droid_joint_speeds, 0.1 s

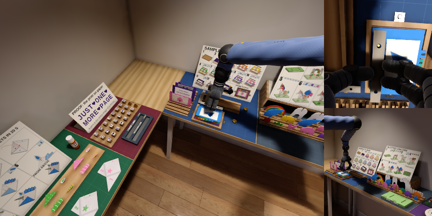R joints 93 34 -117 88 -65 3 -17, 827 -252 846, -1 -1 -100, -95 33 1, 12, tips 0 -18 159, 15 16 160, -15 16 160. Torso joints 775. Base. Camera 137 1 1588, 65 6 -75, 9 -100 0

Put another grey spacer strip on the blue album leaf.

[-0.02, -0.02, 0.00, -0.03, 0.01, 0.00, -0.01, 1.00, 0.000, 0.000, 0.000, 0.000, 0.000, 0.000, 0.000, 0.000, 0.000, 0.000, 0.000, 0.000, 0.00]
